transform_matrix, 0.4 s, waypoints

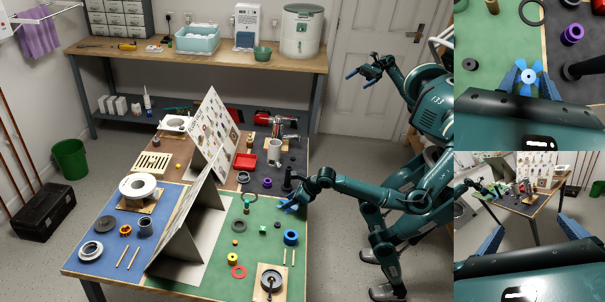R 305 -383 248, 77 53 -34, 57 -82 3, 110. L 656 306 27, 56 -20 -81, -33 -95 0, 47. Base. Camera 785 1280 957, 9 -81 -58, -99 -11 0
right matrix: 0.268 0.574 0.774 0.305 0.217 -0.818 0.532 -0.383 0.939 0.025 -0.343 0.248; gripper: 0.110
left matrix: 0.762 -0.327 0.559 0.656 -0.261 -0.945 -0.197 0.306 0.593 0.004 -0.805 0.027; gripper: 0.047
base: 0.000 0.000 0.000

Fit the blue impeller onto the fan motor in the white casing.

left matrix: 0.762 -0.327 0.560 0.656 -0.261 -0.945 -0.197 0.307 0.593 0.004 -0.805 0.027; gripper: 0.009
